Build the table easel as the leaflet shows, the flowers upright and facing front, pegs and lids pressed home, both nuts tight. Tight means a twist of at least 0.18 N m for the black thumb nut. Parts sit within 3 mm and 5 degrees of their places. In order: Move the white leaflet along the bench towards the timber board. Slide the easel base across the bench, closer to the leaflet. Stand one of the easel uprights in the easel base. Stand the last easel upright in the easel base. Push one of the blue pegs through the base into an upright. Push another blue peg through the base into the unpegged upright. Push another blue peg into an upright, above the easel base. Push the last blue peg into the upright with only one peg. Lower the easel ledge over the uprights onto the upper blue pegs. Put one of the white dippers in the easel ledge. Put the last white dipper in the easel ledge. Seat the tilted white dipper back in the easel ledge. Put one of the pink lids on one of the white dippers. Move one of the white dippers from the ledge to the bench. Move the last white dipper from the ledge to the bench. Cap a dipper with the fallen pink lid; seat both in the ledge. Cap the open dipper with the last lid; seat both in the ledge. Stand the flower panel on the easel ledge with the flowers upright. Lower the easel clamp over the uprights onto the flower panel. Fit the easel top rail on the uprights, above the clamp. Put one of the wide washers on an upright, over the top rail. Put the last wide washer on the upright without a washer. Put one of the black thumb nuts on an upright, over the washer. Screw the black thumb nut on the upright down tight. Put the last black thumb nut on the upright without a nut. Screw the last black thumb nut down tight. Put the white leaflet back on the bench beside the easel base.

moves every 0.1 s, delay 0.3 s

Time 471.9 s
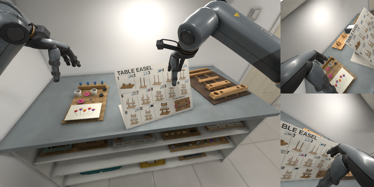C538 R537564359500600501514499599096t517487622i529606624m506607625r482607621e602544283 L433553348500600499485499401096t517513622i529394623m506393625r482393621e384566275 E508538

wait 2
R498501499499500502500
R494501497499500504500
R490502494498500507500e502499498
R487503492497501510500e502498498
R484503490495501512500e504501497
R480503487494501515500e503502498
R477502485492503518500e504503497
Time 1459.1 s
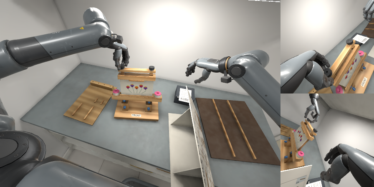C549 R567596357485597521443474578034t517522623i526572625m506573625r485572621e617579247 L479589369498598481465481408029t517475623i526429625m506431625r487460564e398545301 E517549

Lt501489497i500505498m500506497r500500498
L499500499500504500500t502477493i499510497m500511495r500500497
L499500500500523497500t502478494i499510497
L499500500499543493500t502478493i499510497r500500497
L498500500499551490500t502476491i499512495m500513494r500500497
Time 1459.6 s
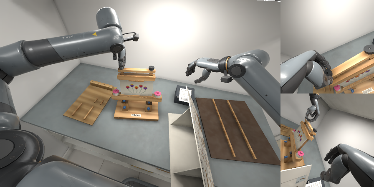C549 R567596357485597521443474578034t517522623i526572625m506573625r485572621e617579247 L480589369499598481503481402019t517472623i525436624m506435624r487460566e403546306 E517549

L498500500499551490500t503472489i499515495m500515494r500500497
L498500501499551490500i499514495m500515493r500500497
L498501502499551490500r500500497
L498501502499553490500
L499501501499552490500t502477491i499512496m500513495r500499498
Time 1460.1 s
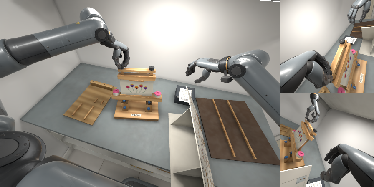C549 R567595357485597521443474578034t517522623i526572625m506573625r485572621e617580248 L480589369497598481429485431017t517470623i525436624m506435624r487460561e398546300 E517549

L500501501499536492500t500490497i500505498m500505498r500499500
Lt500501500i500499500m500499500r500500501
Lt500501500
L500500500500498500500t500501500i500499500m500498500
L500500500500482504500t500502500i500498500m500498500e486491489
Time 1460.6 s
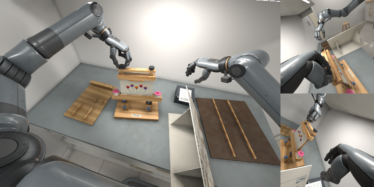C549 R567596357485597521443474578034t517522623i526572625m506573625r485572621e617579247 L479589369499598481400499504018t518470623i525436624m506435624r487459558e407554309 E517549

L500500500501461508500t500504500i500496500m500496500r500500501
L500499499501451509500t499507500i501493500m500495500r500500504
L500499498501449508500t499505500i501494500r500500505
L502499499501449508500i500497500r500500505
L503500499501449509500t499499500m500501500r500500504
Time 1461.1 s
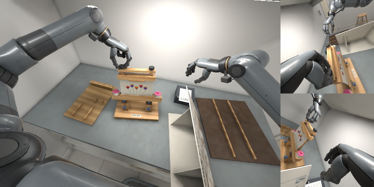C549 R567596357485597521443474578034t517522623i526572625m506573625r485572621e617579247 L479589369497598481406491466027t518474623i525431624m506431625r487460560e402551305 E517549

L502500500501449509500t500493500i499506500m500507500
L502500500501448510500t500489500i499511500m500511500e516501517
L501499500501460507500i499511500m500505500
L501499500501482503500t500501501i500505500m500500499
L500500500500496501500t501495499i500502499m500505498
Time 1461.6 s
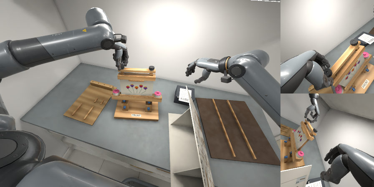C549 R567596357485597521443474578034t517522623i526572625m506573625r485572621e617580247 L479589369499598481477481405027t517475623i526430624m506432625r487460566e398545301 E517549

Lt502484494i500506497m500511496r500500497
L499500500499514498500t503477492i499509497m500513496
L499500500499536494500r500500497
L498499499499549491500t502478492i499510497m500513495r500500497
L498499500500552490500t502475490i499512496m500514494r500500497
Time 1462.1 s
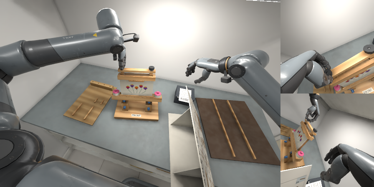C549 R567596357485597521443474578034t517522623i526572625m506573625r485572621e617580247 L480589369499598481500481402018t517471623i525436624m506435624r487460565e403546306 E517549

L498500501500552490500t502471488i499514495m500516493r500500497
L498500502499551490500r500500497
L498500502499551490500
L498500501499553490500i499514495r500499497
L499500501499544492500
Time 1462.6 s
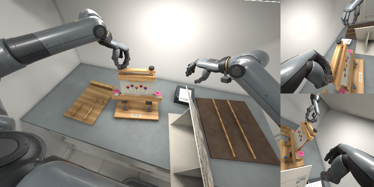C549 R567596357485597521443474578034t517522623i526572625m506573625r485572621e617580247 L479589369498598481421487440017t518470623i525436624m506435624r487460560e397546300 E517549

L500500501499523495500
Lr500499499
hold
hold
hold
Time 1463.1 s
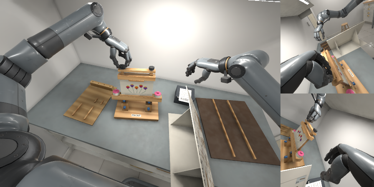C549 R567596357485597521443474578034t517522623i526572625m506573625r485572621e617580247 L479589369499598481400500505017t518470623i525436624m506436624r487459557e407554309 E517549

Lt500484495i499508498m500509497
Lt500498500i500501500m500501500
L499500500500499501500t500501500i500499500m500499500
L499500500500495501500t500501500i500499500m500499500
L500500500500477504500t500501500i500498500m500498500e483488487
L500500500501458508500t500502500i500498500m500498500
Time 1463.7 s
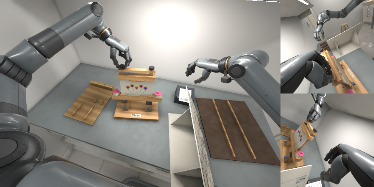C549 R567596357485597521443474578034t517522623i526572625m506573625r485572621e617580247 L479589370499598481400500505020t518471623i525435625m506435625r487458557e408554310 E517549

L500499499501450510500t500506500i501493500m500494500r500501503
L500499498501449509500i501493500r500502506
L502499499501450508500t499504500m500497500r500501508
L502500500501450509500t499498500i500502500m500503499r500501507
L502500500501449509500t499494500i499509500m500509499
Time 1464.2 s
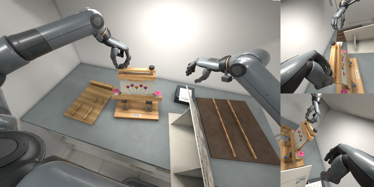C549 R567595357485597521443474578034t517522623i526572625m506573625r485572621e617579248 L479588369497598481417487445030t518476623i526430625m506430625r487459558e399546303 E517549

L502500500501448509500t500490500i499512500m500506500
L501500500501464506500t500496500i499505500m500505500
L501500500500486503500m500501500
Lt502488496i500506498m500507497r500499499
L499500499500502500500t503479493i499510497m500511496r500500497
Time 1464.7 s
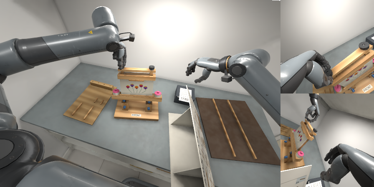C549 R567595357485597521443474578034t517522623i526572625m506573625r485572621e617579247 L480588369499598481497481402022t516472624i525435625m506434625r487460566e401544304 E517549

L499500499500519497500t503479493i499510497m500511495
L499500500499539493500t502478493i499512496m500513495r500500497e485492484
L498500500499550491500t502476491i499514495m500514494r500500497
L498500500499552490500t502472489i499515495m500515494r500500497
L498500501499551490500t502471488i499515495m500516493r500500497
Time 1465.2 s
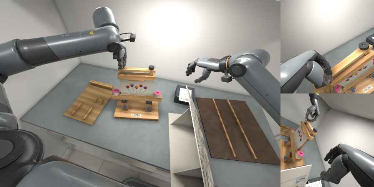C549 R567595357485597521443474578034t517522623i526572625m506573625r485572621e616579247 L480588369498598481483481403018t518470623i525436624m506435624r487460564e401544304 E517549

L498500502499551490500r500500497
L498500502499552490500
L498500501499553490500t502473489m500515493r500499498
L499500501499539492500t501487496i499507498m500508497r500499500
L500500501499518496500t500501500i500501500m500501500r500500501
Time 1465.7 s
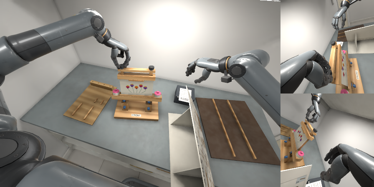C549 R567595357485597521443474578034t517522623i526572625m506573625r485572621e617579247 L479589369498598481409490460017t517470623i525436624m506435624r487460559e399546302 E517549

Lt500501500i500499500m500499500
L499500500500500500500t499501500i500498500m500498500
L499500500500486503500t499501500i500498500m500498500
L499500500501464507500t499503500i500497500m500497500e476482481
L500499499501452509500t500506500i501494500m500494500r500500503
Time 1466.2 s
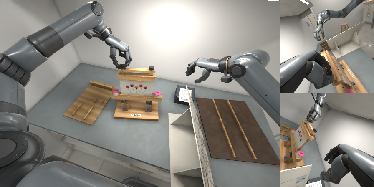C549 R567595357485597521443474578034t517522623i526572625m506573625r485572621e617579247 L479589370498598481400499504021t518472623i525435625m506434625r487459559e408552310 E517549

L500499498501449509500i501494500m500496500r500500505
L501500498501449509500i500496500r500500506
L502500499501450509500i500499500
L503500500501449509500t500495501i499506500m500505500r500500503
L503500500501447509500t500489501i499512500m500511500
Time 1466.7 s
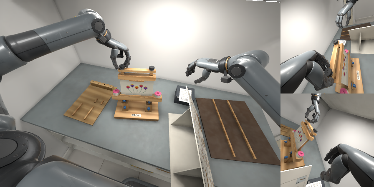C549 R567596357485597521443474578034t517522623i526572625m506573625r485572621e617580248 L479589369498598480424485436033t517478623i526427625m506428625r487460563e399545302 E517549

L502499500502457508500t500494499i500503499m500503499
L501499500501478504500t500499500i500501500m500501500
Lt501490497i500506499m500505498r500500499
Lt502479493i499513497m500513496r500500497
L499500499500511499500t503468487i499517494m500517493
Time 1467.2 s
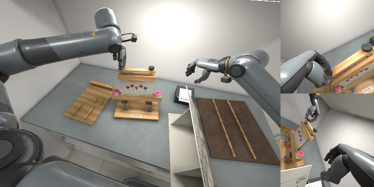C549 R567596357485597521443474578034t517522623i526572625m506573625r485572621e616580247 L480589369499598481501481402022t517472624i525433625m506433625r487460567e402544305 E517549

L499500500500532495500t502475491i499513496m500513495r500500497
L498500500499547491500t502477492i499511496m500511495r500500497
L497499500499551490500t503474491i499512496m500513495r500500497e489493487
L497500501499552490500t503470488i499515495m500515494r500500497
L498500502500551490500r500500497
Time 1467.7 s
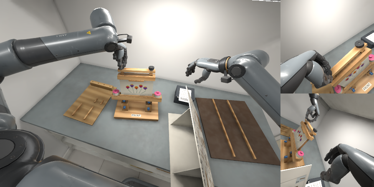C549 R567596357485597521443474578034t517522623i526572625m506573625r485572621e616580247 L480589369498598481472481406018t517470623i525436624m506435624r487460563e400544303 E517549

L499500502500551490500m500516493
L499500501499553490500r500499498
L499501501499547491500
L500501501499527494500
L500500500499509498500r500499499
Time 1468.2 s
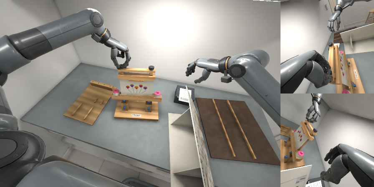C549 R567596357485597521443474578034t517522623i526572625m506573625r485572621e617580248 L479589369498598481405493471017t517469623i525436624m506435624r487460559e400546303 E517549

L500500499500502500500
Lt502472488m500515493r500499499
Lt501479492i499511496m500512495r500499499
Lt501487496i499507498m500507497
Lt500497499i500502499m500502499r500501500
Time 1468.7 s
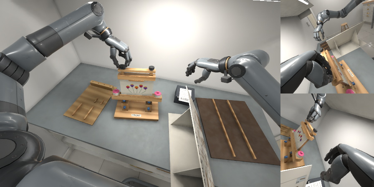C549 R567596357485597521443474578034t517522623i526572625m506573625r485572621e617580247 L479589369499598481400499505017t517469623i525436624m506435624r487458557e407551310 E517549

L499500501500499500500t501500500i500499500m500499500r500501501
Lt500501500i500499500m500499500
L500500500500493501500t500501500i500499500m500498500
L500500500500473505500t500502500i500498500m500498500
L500500500500455509500t500507500i501493500m500494500r500501502
L500499499501450509500i501493500m500496500r500501505
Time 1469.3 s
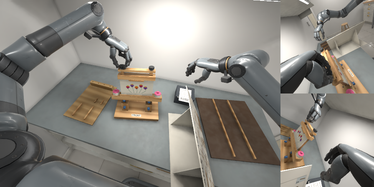C549 R567596357485597521443474578034t517522623i526572625m506573625r485572621e617580247 L479589370499598481400499503022t517472623i525434625m506433625r487458557e407551310 E517549

L501499498501449509500r500502506
L502499498501449509500i500499500r500501506
L502500499501449509500t499496500i500503500m500503500r500500505e502491501
L502500500501449509500t499491500i499509500m500509500
L502499500501451509500t500489500i499512500m500510500
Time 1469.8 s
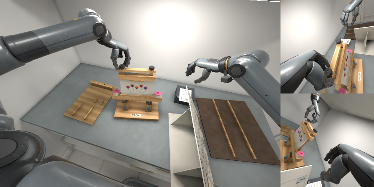C549 R567596357485597521443474578034t517522623i526572625m506573625r485572621e617580248 L479589369498598480433484428035t517478623i526426625m506428625r487460563e398544301 E517549

L501500500501469506500t501493499i500504499m500504499r500500499
L501500500501489502500t502483495i500506498m500507496r500500497
L500500500500498501500t504472489i499511496m500512494
L499500500499504500500t504471488i499513495m500514493r500500497
L499500500499523496500t503478492i499512496m500513495r500500497
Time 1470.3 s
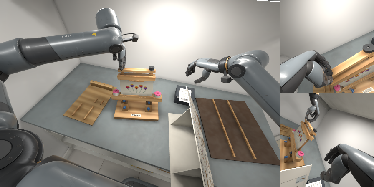C549 R567596357485597521443474578034t517522623i526572625m506573625r485572621e616580247 L479589369499598481503482402021t516472624i525434625m506434625r487460566e402543305 E517549

L499500500499542492500t502481494i499510497m500512496
L498499500500550491500t502479493i499511498m500512496r500500497
L498499501500552490500t503474490i499513496m500514494
L499500501499552490500t503471488i499515495m500516493r500499497
L499500502499551490500
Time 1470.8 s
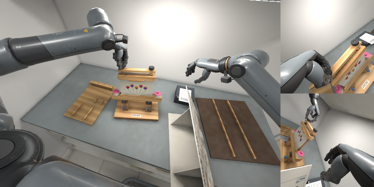C549 R567596357485597521443474578034t517522623i526572625m506573625r485572621e617580247 L479589369498598481461481410018t517470623i525434624m506434624r487460561e399543302 E517549

Re500500500 L499500502499552490500r500499498e519515520
L499500501499552490500t503476491i499512497m500514495
L500500500499536493500t501490497i500505499m500506498
L500500500499514497500t500501500i500499500m500499500r500500501
hold
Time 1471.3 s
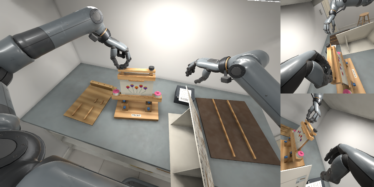C549 R567596357485597521443474578034t517522623i526572625m506573625r485572621e617580247 L479589370498598481402495483018t517469623i525435624m506435624r487458558e401547305 E517549

L500500499500498500500t500501500i500499500m500498500
L500500500500481504500t500502500i500498500m500498500
L500500500501461508500t500505500i500496500m500496500
L500499499501451509500t500507500i501494500m500496500r500501504
L501498498501449509500t500505500i501495500r500501505
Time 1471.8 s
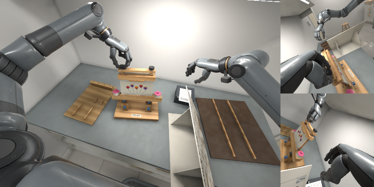C549 R567596357485597521443474578034t517522623i526572625m506573625r485572621e617580247 L479589370499598481400498499023t517472623i525432625m506432625r487458558e407551309 E517549

L502499498501449509500i500499500r500501506
L502500499501450509500t500499501m500501500r500500505
L502500500501449509500t500494501i499506500m500507500
L502500500501448509500t500490500i499511500m500511500r500500502e515501516
L501500500501460507500t500495499i500503500m500503499
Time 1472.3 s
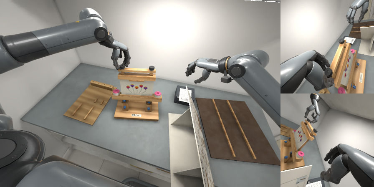C549 R567596357485597521443474578034t517522623i526572625m506573625r485572621e617580248 L479589369498598480442483421034t517478623i526427625m506428625r487460564e398543300 E517549

L501499500501482504500t501486496i499507498m500506497r500500498
Lt503475490i499510496m500511494r500500497
Lt503474491i499512497m500513495
L499499500500514497500t503481494i499509498m500510496r500500497
L499499500499536493500r500500497
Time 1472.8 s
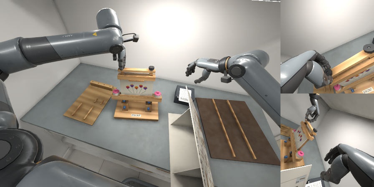C549 R567596357485597521443474578034t517522623i526572625m506573625r485572621e616580247 L480589369498598481503481402020t516471623i525434624m506434624r487459566e402543305 E517549

L499499500499549491500t503479493i499510497m500510496
L498499501500552490500t503476491i499512496m500511495r500500497
L499500501500551490500t503472488i499514495m500514494
L499500501499550490500t503472489r500499497
L499500501499552490500t503471489i499517495m500515494
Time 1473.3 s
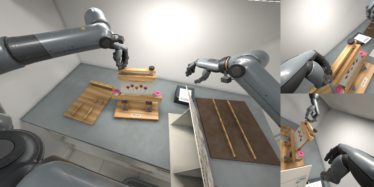C549 R567596357485597521443474578034t517522623i526572625m506573625r485572621e617580247 L479589369498598480450482415019t517470623i525434625m506435624r487459561e398542301 E517549

L500500501499553490500r500499498e524518525
L500500500499544492500
L501500499499523495500
Lt502472488r500499499
L500499498
